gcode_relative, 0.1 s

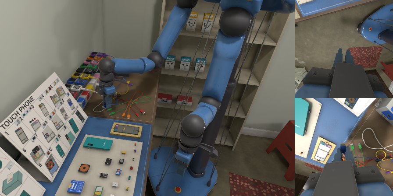R 540 -10 108, 0 0 -100, 31 -95 0, 15. L 324 468 112, 0 0 -100, -72 -70 0, 13. Base. Camera 656 936 792, -28 -78 -55, -96 28 8

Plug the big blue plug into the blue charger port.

T1 G91 G1 X12.1 Y-23.6 Z-1.0 A0.1 B0.0 C-8.4 S0.0
